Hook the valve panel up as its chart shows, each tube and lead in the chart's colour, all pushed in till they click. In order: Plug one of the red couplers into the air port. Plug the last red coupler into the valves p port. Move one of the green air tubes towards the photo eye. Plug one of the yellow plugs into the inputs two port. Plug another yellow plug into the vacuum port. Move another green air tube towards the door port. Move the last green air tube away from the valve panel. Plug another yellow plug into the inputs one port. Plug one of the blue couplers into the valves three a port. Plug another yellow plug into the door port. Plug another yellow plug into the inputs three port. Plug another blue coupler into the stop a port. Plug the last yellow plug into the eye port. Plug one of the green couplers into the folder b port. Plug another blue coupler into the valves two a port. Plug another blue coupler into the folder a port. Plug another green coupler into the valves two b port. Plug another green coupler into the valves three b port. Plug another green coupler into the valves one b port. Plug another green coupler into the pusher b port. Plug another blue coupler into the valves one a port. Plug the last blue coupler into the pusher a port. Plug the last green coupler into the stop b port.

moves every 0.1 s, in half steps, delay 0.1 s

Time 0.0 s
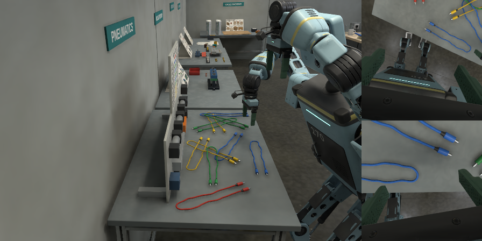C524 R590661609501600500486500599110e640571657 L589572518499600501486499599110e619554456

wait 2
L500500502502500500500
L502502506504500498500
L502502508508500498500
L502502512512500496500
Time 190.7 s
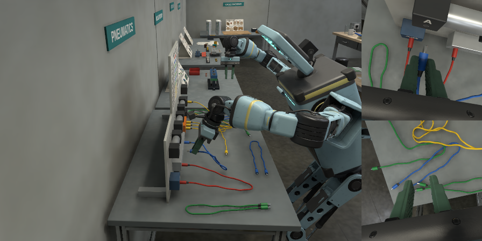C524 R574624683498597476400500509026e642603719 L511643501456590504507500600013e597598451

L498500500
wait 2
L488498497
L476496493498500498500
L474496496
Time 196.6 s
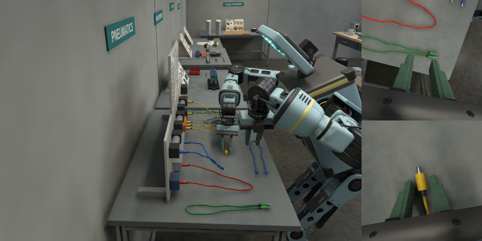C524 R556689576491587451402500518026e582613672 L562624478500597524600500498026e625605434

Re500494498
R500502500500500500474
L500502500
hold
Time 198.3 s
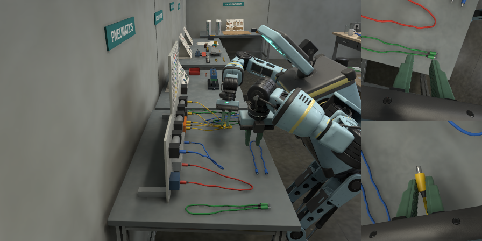C524 R554652591481586454408500539014e595593687 L562624478500597525600500498026e625605434

R486422599500538500500e570470564
R486442601500540500500e568484558
R482464601500540500500e561494550
R482484601500540498500e557504547
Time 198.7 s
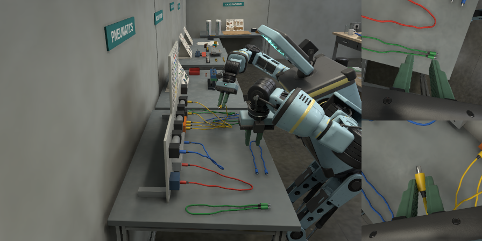C524 R551639610469586460421500561013e607589697 L562624478500597524600500498026e625605434

R484494599500540498500
R484500599502540500500
R484500599502540500500
R484500599500540500500
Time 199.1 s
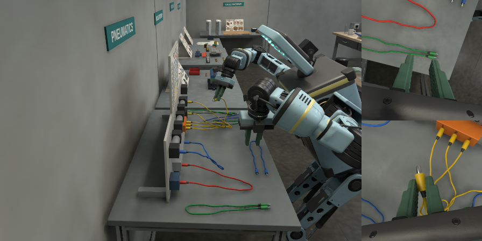C524 R548638632459586471443500582013e619591707 L562624478500597524600500498026e625605434

R484500601500540500500
R484502601500540500500
R484502599502538500500
R484500599502538500500
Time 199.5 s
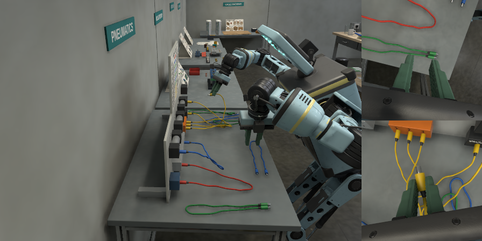C524 R545638654452586484470501595013e628597713 L562624478500597524600500498026e625605434

R482500597500538500500
R479502591500536500500
R472504576500530500500
R463504556500524500500
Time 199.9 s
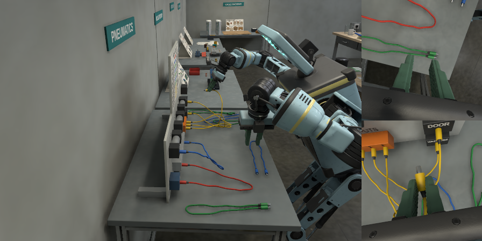C524 R539639676450586499499501600013e633601716 L562624478500597524600500498026e625605434

R450506535502514500500
R441508520502506500500e459484480
R444508509e463482480
R454508505
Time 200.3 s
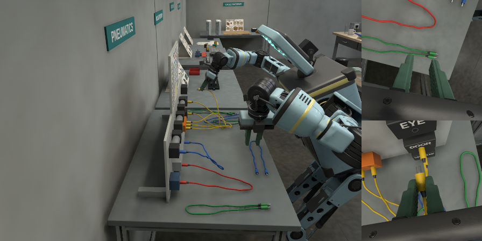C524 R529640682450587503506500600013e628600714 L562624478500597524600500498026e625605434

R468506502
R480502501
R490500501
hold
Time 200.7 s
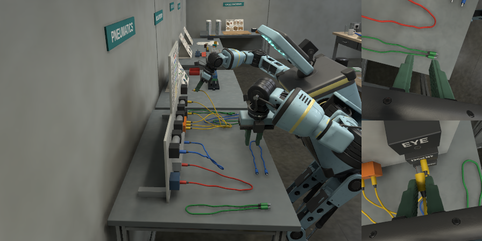C524 R523641682450587503506500600013e622598711 L562624478500597524600500498026e625605434

hold
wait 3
R496498500500502500500
R492498502
R486498503
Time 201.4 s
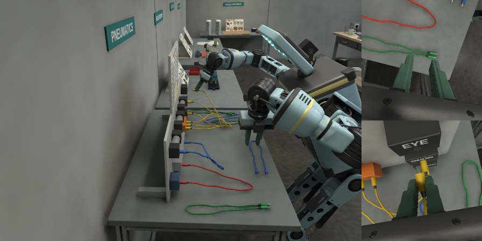C524 R522641683450586503507500600013e621598711 L562624478500597524600500498026e625605434

R482498505
R484498505
R488498505
hold
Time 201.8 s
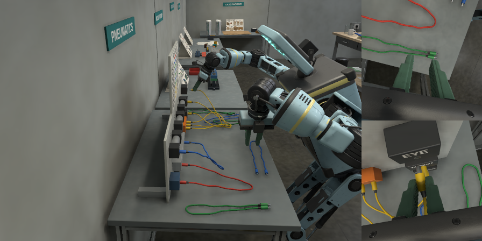C524 R519641683450586503507500600013e619598709 L562624478500597524600500498026e625605434

hold
hold
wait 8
R496500500
R492500500
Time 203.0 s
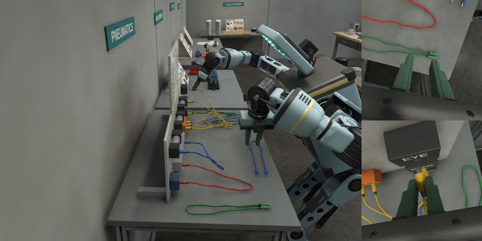C524 R518641684450586503507500600013e618598709 L562624478500597524600500498026e625605434

R488502501
R486504503
R484502501
R484498501500500502500
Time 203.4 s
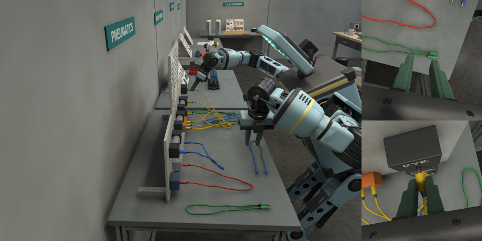C524 R516641684450587503507500600014e617598708 L562624478500597524600500498026e625605434

R480498501502500504500
R474500502500498506500
R478500501
R482500501500500506500
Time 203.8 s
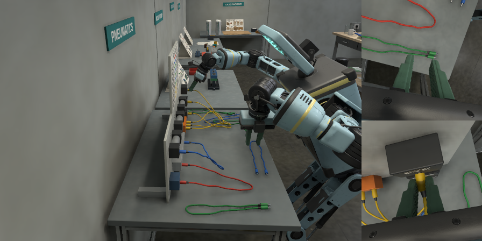C524 R514641684449586503506500600013e615598707 L563624478500597524600501498026e625605434

hold
hold
R496498500500500502500
R504498500500500498500
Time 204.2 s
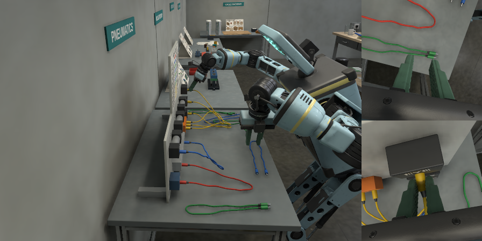C524 R513641684449586503506500600013e614598707 L563624478500597524600501498026e625605434

R504498500
R504498500
hold
hold
R504498500500500500514
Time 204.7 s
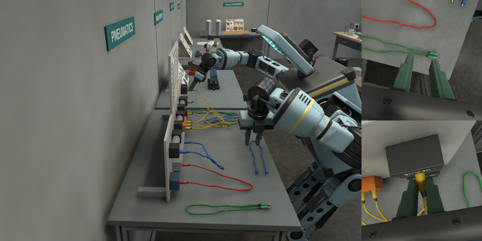C524 R513641684450586503506500600013e615598707 L562624478500597524600500498026e625605434

R504498500500500500513
hold
hold
R502500500
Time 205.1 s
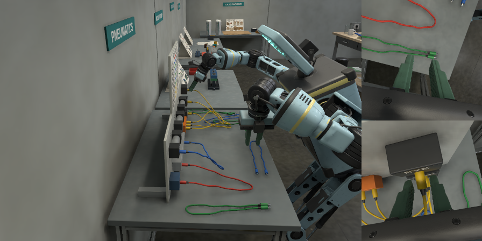C524 R514641684449586503507500600026e615598707 L562624478500597524600500498026e625605434

R512496499
R524488497e519492509
R546482493500496500500e535492518
R565480486500490500500e548504527
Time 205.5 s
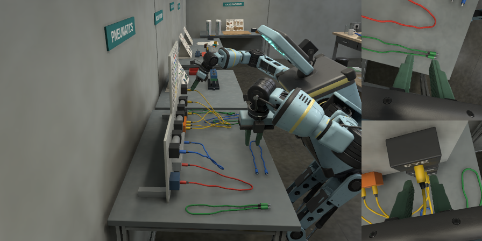C524 R518639683449586503506500600026e617597708 L562624478500597524600500498026e625605434

R575494474500474500500e556512531
R578510459500458500500
R583528443500444498500
R586536431500432498500
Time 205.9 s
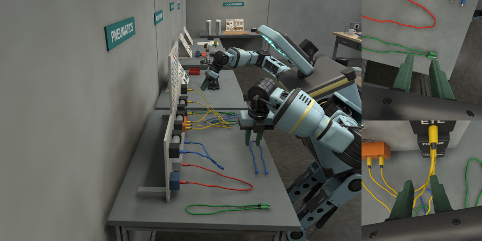C524 R534639677450586492483500599026e629600715 L562624478500597524600500498026e625605434

R588540427500426500500
R588542427500424500500
R588542427500424500500
R590542427500424500500
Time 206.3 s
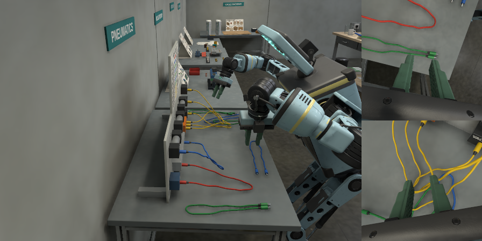C524 R553648661462586467434499575026e639607719 L562624478500597524600500498026e625605434

R590542427500424500500e510510501
R588542427500426498500e498500500
R588540427502426498500
R588542427502426500500
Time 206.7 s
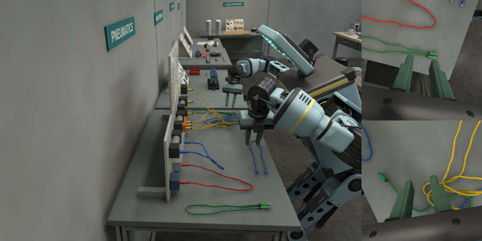C524 R573657645485586452404500529026e642610720 L562624478500597524600500498026e625605434

R586550431500428500500
R578560437500436498500
R559568450500450498500
R540572466500466500500e459508488
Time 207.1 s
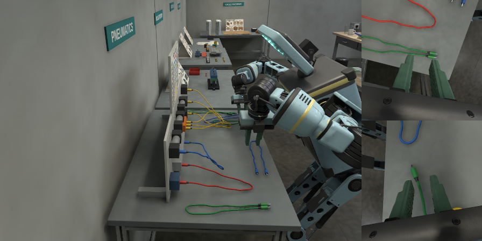C524 R590668631511587451402500478026e634611718 L562624478500597524600500498026e625605434

R521556483500484500500e473508490
R508534496500494500500e488508495
R500516502e498506500
hold
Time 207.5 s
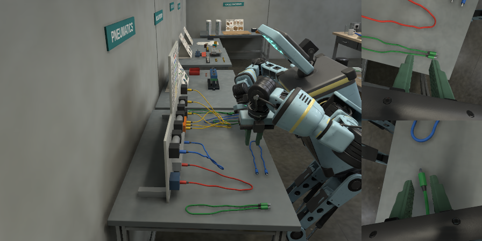C524 R595679627517587453406500467026e627613716 L562624478500597524600500498026e625605434

hold
hold
R504506494510500503500
R505514488520500507500
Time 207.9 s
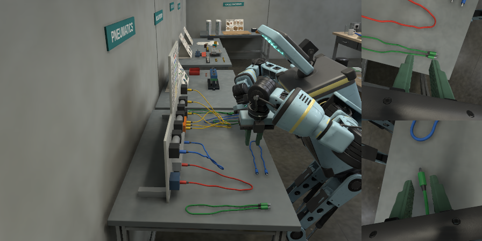C524 R594679627516587454406500467026e627613716 L562624478500597524600500498026e625605434

R507524486525498509500
R507534488525498509500e446484471
R506540492514500505500
R502538496
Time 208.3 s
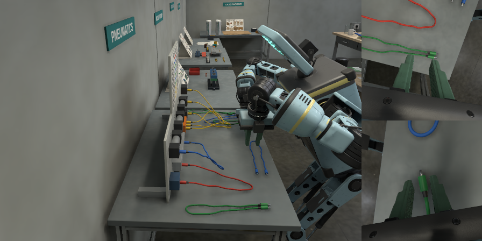C524 R596685625511595470406500466026e618610711 L562624478500597524600500498026e625605434

R500528500500500500500
R500516502
R500508500
hold
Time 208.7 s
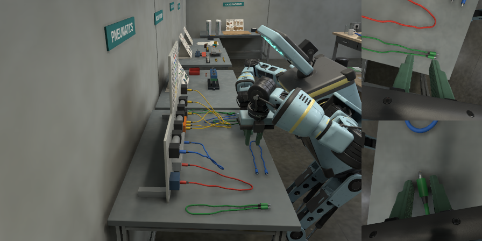C524 R596690625511595470406500466027e615612710 L562624478500597524600500498026e624605434

hold
R500502502
R498502504
R496502508
R497502510
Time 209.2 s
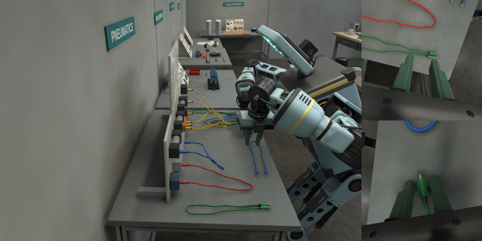C524 R596690625511595470406500466027e615613710 L562624478500597524600500498026e624605434

hold
hold
hold
R498502502502500502474
R498504502
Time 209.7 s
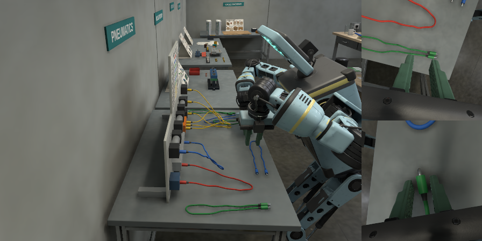C524 R596690626511595470406500466027e616613710 L562624478500597524600500498026e624605434

hold
R496504500500500500500
hold
hold
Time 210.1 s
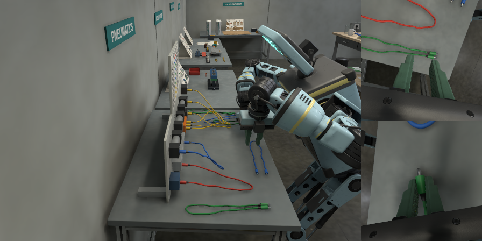C524 R596690626511595470406501466013e616613710 L562624478500597524600500498026e624605434

hold
R495494510498502502500
R495482522498506502500
R498462540498512500500
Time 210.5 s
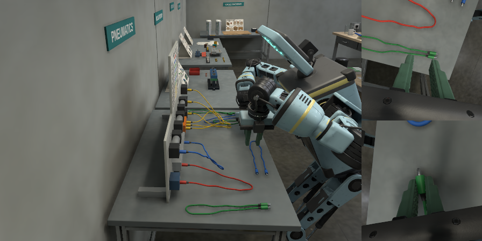C524 R595690627510595470406500467013e617613711 L562624478500597524600500498026e625605434

R497442558498518498500
R496430572496522498500
R494426576496524498500
R488426573496528498500
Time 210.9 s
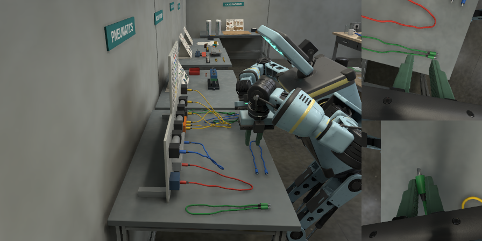C524 R595677641506594466402499481013e635613719 L562624478500597525600500498026e625605434

R480424567496532498500
R463422560494542498500
R451422551492550500500
R443422545492556500500
